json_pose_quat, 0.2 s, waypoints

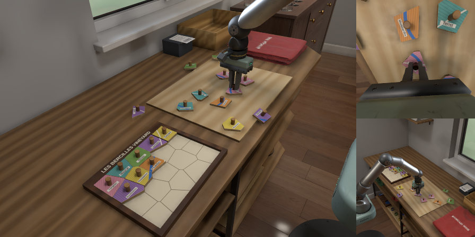R 566 -105 40, 0 0 -100, 100 -8 0, 13. Camera 175 722 555, 51 -62 -60, -79 -61 -4
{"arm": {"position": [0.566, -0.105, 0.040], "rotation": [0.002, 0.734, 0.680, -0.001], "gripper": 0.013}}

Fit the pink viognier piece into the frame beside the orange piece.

{"arm": {"position": [0.566, -0.101, 0.062], "rotation": [0.002, 0.739, 0.673, -0.001], "gripper": 0.000}}
